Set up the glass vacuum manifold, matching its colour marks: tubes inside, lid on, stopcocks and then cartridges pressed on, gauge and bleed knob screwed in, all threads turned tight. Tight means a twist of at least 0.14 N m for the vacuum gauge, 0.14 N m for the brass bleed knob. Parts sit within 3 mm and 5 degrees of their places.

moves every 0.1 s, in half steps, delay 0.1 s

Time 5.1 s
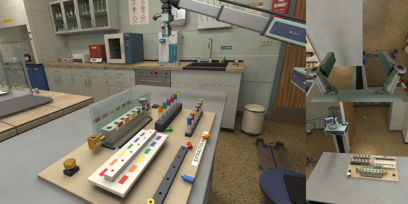C519 R525485567500600500545500589096e546437557

hold
B500503500
B500512500
B500524500
B499536500
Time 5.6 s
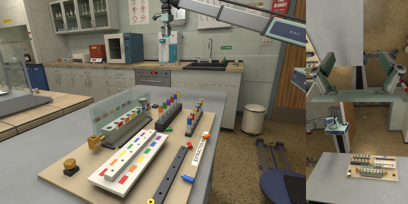C519 R524485565500600500545500589096e545437555

B499547499
B500555499
B500561499
B499564499
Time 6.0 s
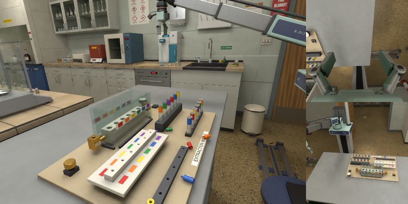C519 R515485546500600500545500589096e537437539

B499566499
B499565500
B499562500
B499557499
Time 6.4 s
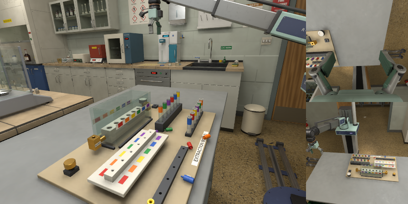C519 R502485521500600500545500589096e525437514

B499550499
B500540499
B500529500
B499517500
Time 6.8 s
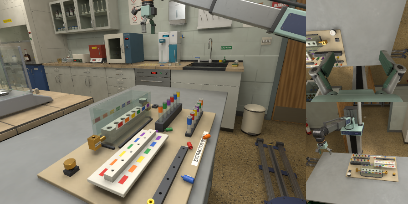C519 R494485504500600500546500589096e516437495

hold
hold
hold
hold
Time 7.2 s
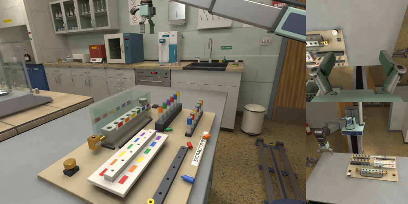C519 R493485502500600500546500589096e514437491

hold
hold
R508508490500494500500
R516518475500484500460
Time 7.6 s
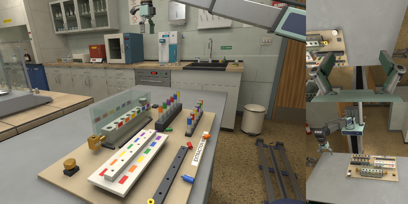C519 R493485502500600500546500589096e514437491

R532538450500468500460
R545556428500454500460
R559570408500438500460
R566580396500428500471
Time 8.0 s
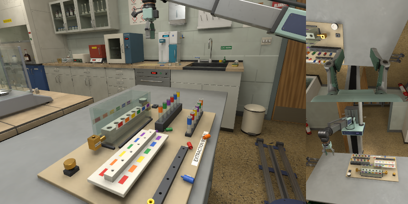C519 R498491494500600500530500595055e518441485

R570584390500420500500
R572586390500418500500
R574586388500418500500
R574586388500418500500
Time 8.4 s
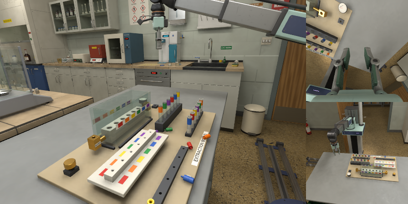C519 R509504477500600500488500599034e529453470

R572586388500418500500
R572590390500418500500
R571592392499418498500
R570592395500418500500
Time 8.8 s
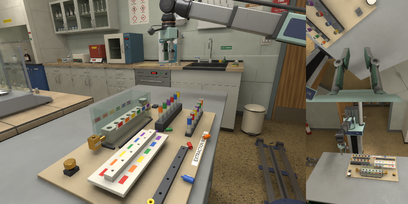C519 R520518460500600500447499585034e542466454

R562588407499422498500
R552580422498430501500
R535566445498444501500
R522550465498460501500
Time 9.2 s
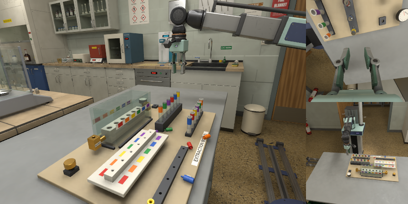C519 R530532446500600500417500556034e552479440

R512530482
hold
R501504498500496500500
hold
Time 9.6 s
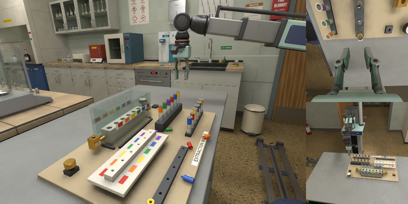C519 R532537443500600500410500545034e556484437

hold
R500500500
R500502500
R498504499
R493508498
R486510495
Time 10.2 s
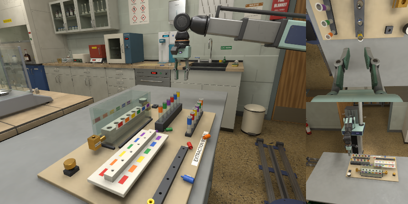C519 R531537442500600500410500544034e556484436

R482512494
R482518494
R484526496
R491542498
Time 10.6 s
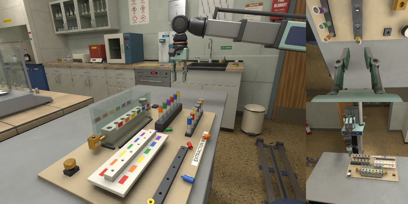C519 R529539442500600500410500544034e553486436

R496560499
R498574501
R500582500
R500566500
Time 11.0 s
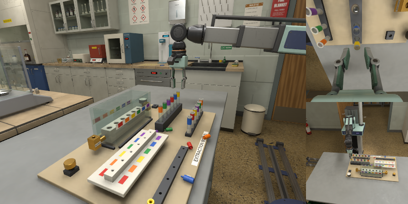C519 R528548441500600500410500544034e552493436

R500546500
hold
hold
hold
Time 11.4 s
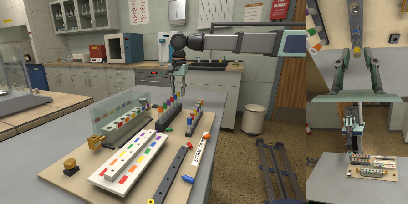C519 R528556441500600500410500544034e552500436

R500500500500500500478
hold
R500500500
hold
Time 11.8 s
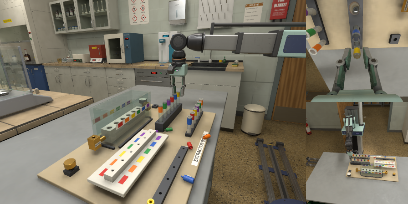C519 R528556441500600500410500544018e552500436

hold
hold
R500500500500500500496
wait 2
R500484500
R500464500
R500428500
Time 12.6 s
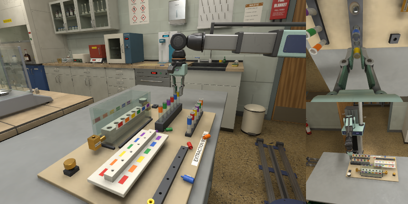C519 R528555441500600500410500544015e552500436

R499396498
R492374494
R481368484
R455380464
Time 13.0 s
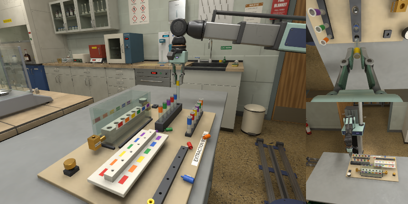C519 R528539441500600500410500544015e552488435

R429398442
R404424420
R389444407
R381460401
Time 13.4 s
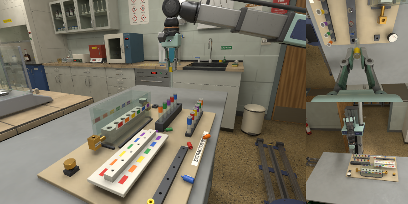C519 R517524432500600500410500544015e543473429

R376468398
R376472396
R376474396
R376476396
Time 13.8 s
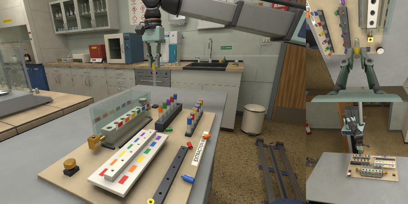C519 R498518416500600500410500544015e524468416

R376482396
R383498402
R394518410
R418550431
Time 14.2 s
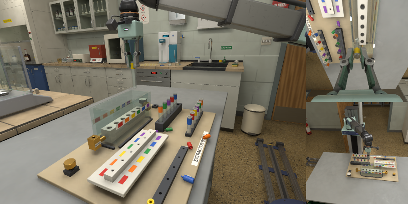C519 R479516400500600500410500544015e505465402

R442578451
R466600472
R484606488
R495592495500500500500
